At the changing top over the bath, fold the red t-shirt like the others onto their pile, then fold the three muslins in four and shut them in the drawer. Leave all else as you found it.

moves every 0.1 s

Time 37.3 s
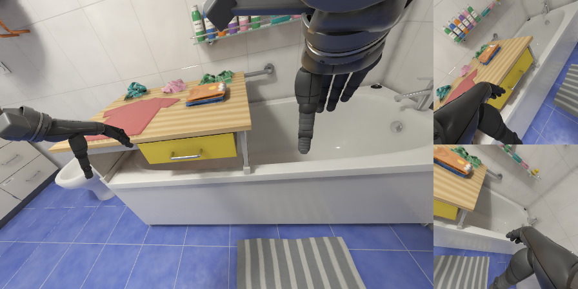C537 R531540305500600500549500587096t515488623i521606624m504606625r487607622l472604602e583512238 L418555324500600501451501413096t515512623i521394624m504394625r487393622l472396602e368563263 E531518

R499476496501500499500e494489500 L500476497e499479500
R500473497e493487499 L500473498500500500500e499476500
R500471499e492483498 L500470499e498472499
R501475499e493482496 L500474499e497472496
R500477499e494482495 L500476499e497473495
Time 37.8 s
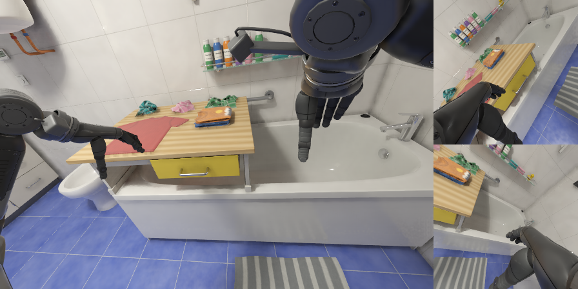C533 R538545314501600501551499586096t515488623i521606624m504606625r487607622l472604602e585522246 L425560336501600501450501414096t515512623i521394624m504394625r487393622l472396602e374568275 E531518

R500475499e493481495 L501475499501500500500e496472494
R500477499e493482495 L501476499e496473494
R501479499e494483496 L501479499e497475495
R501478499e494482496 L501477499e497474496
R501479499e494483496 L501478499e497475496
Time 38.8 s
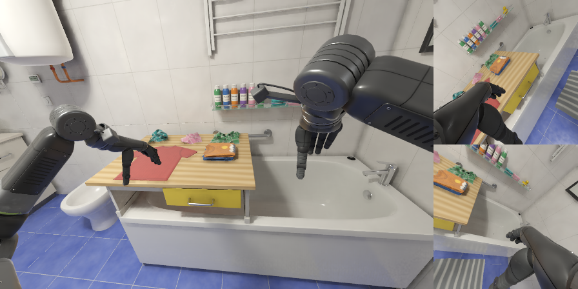C526 R549553330501600501552499586096t515488623i521606624m504606625r487607622l472604602e590535256 L436569354501600501448501414096t515512623i521394624m504394625r487393622l472396602e381571290 E531518

R501480500e493483497 L501478499e498474497
R501480500500500501500e494484498 L501478499500500500500e498475496
R501478499e493484498 L501478499e498474497
R501476499e493484499 L501476499e498473497
R501478499e493485499 L501478499e498475497
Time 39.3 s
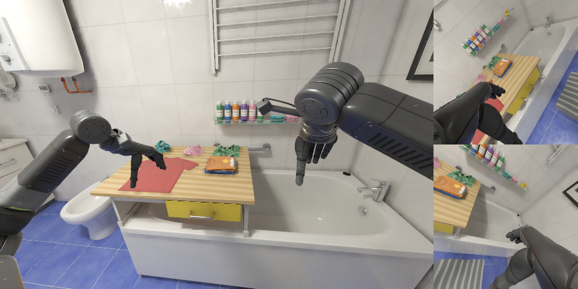C523 R553556337500600501552499585096t515488623i521606624m504606625r487607622l472604602e590540261 L441572360501600501448501414096t515512623i521394624m504394625r487393622l472396602e384571295 E531518

R501481499e493487500 L500479499500500500500e499477498
R501482499e493488500 L501480500e499478498
R501485499e494490501 L501484500e499480497
R501490500500500500500e495496503 L501490499e499488497
R501496500e496503504 L501495499500500500500e501498500
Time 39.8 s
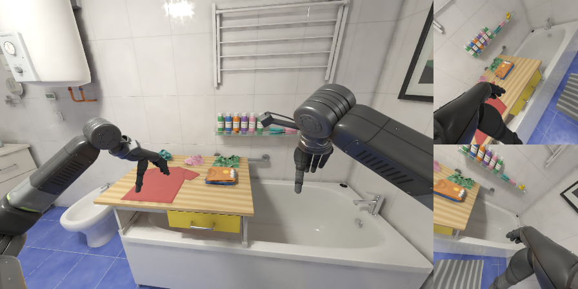C521 R556561341500600500552500585096t515488623i521606624m504606625r487607622l472604602e591546265 L444576365500600500448500415096t515512623i521394624m504394625r487393622l472396602e386571298 E531518

R501500499499500500500e496504503
Re497501502 Le501501501
hold
hold
hold
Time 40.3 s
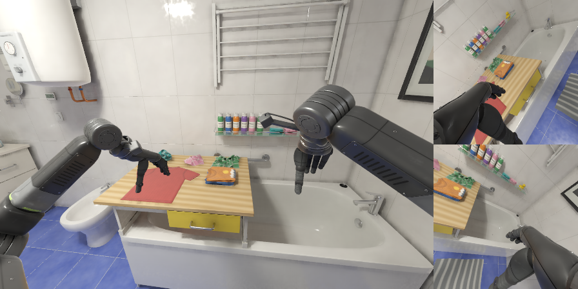C521 R557561341500600500552500585096t515488623i521606624m504606625r487607622l472604602e590548266 L444576365500600500448500415096t515512623i521394624m504394625r487393622l472396602e387572298 E531518

B500501501
B500506504
B500514509
B499522515
B499529521
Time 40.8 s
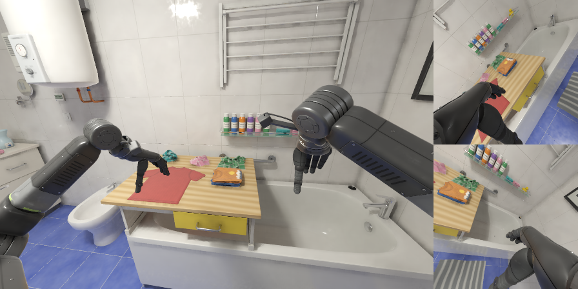C521 R556561342500600500552500585096t515488623i521606624m504606625r487607622l472604602e590547265 L443576365500600500448500414096t515512623i521394624m504394625r487393622l472396602e387572299 E531518

B498537526
L499499499500500500500 B498543530
B498547533
B497551537
B497555539
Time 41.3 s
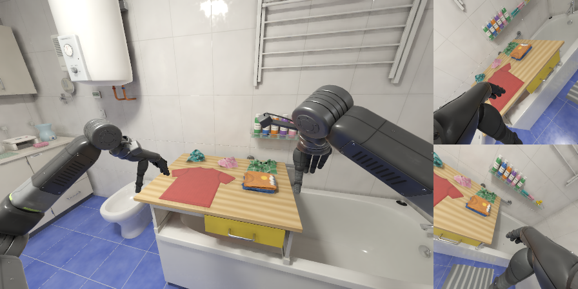C521 R556561341500600499552500585096t515488623i521606624m504606625r487607622l472604602e592547263 L443577365500600500448500414096t515512623i521394624m504394625r487393622l472396602e390572298 E531518

B497558541
B497559541
B496559541
B497557540
B497553537
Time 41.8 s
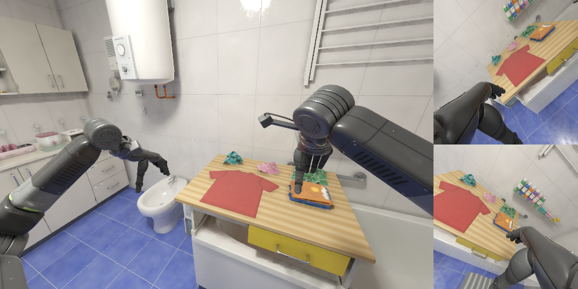C521 R557561341500600499552500585096t515488623i521606624m504606625r487607622l472604602e594547262 L444577365501600500448500414096t515512623i521394624m504394625r487393622l472396602e391572298 E531518

B498550535
B498545532
B498538528
L501498498 B498532523
B499525517
